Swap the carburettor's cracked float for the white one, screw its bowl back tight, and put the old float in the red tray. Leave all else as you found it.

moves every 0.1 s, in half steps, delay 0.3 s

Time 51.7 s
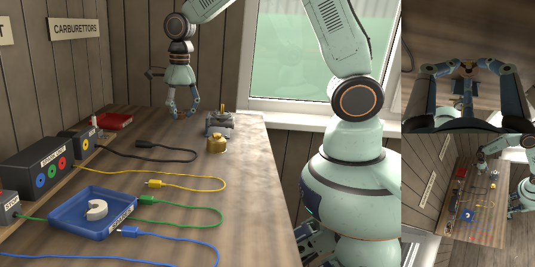C521 R486570467501600500545500589038t500475647i524514646m476514646e554459443

R500512500
R500508500t500504498i495496498m505497498
Rt500501500i498499500m502499500
Rt500499500i501501500m499500500
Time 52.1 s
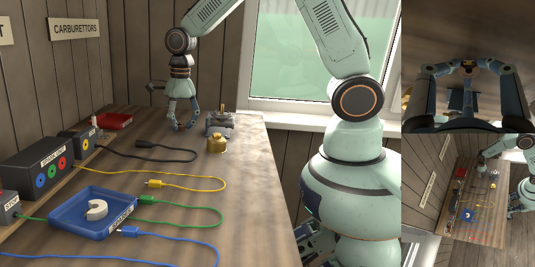C521 R486578467500600500541500591038t500475647i524514646m476514646e551462444

Rt500497500i503502500m497502500
Rt500495500i504502500m496502500
Rt500496500
Rt500496500i501500500m499501500
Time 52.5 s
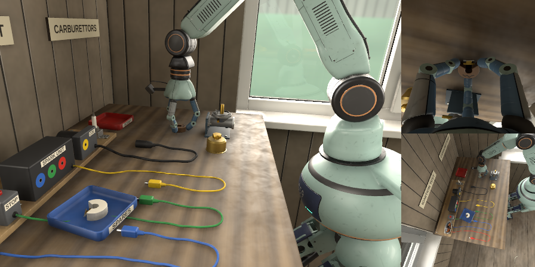C521 R486578467500600500541500591042t500473647i525515646m474515646e551462444

hold
hold
hold
R500488500
R500476500i501500500
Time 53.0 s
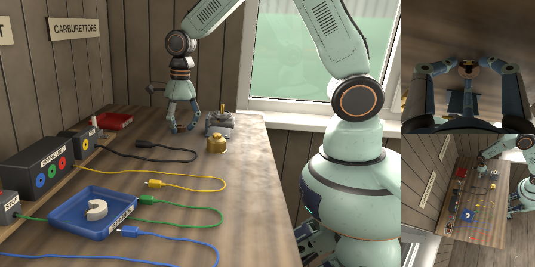C521 R486578467500600500541500591049t500468647i528516646m472516646e551462444

R500464500
R500458496m499500500
R494452480500498500500
R489454461500496498500
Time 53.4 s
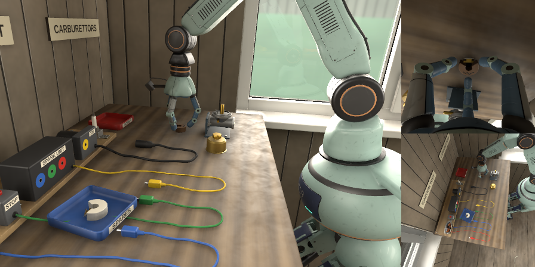C521 R486575467500600500541500591049t500467647i528516647m472516646e552461444

R483466431500494498500
R477482406500494500500
R474494396500494500500
R474500394498494500500
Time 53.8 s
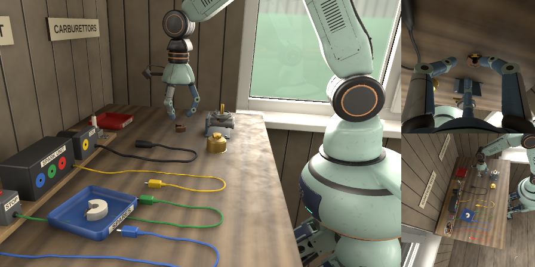C521 R484565461500600500539500592050t500467647i528516647m471516646e556458442

R473502392498494500500
R474500394
R474500394498496500500
R474500394498494500500
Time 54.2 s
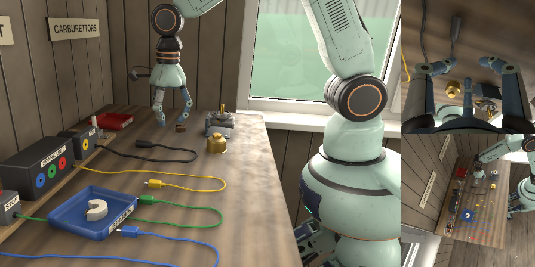C521 R478564438500600500535500594050t500467647i528516647m471516646e555459436

R472500394498494500500
R474500394498494500500
R474500394
R474500394500496500500
